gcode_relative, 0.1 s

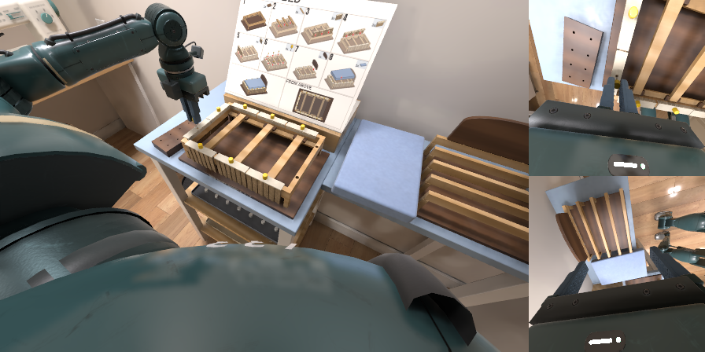R 548 -258 350, 0 0 -100, -100 0 0, 110. L 400 449 119, -1 1 -100, 0 -100 -1, 10. Base. Head 31 52. Camera 94 39 461, 53 32 -78, 52 -85 0

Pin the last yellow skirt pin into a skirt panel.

T2 G91 G1 X-0.4 Y0.0 Z-3.0 A0.0 B0.0 C0.0 S0.3
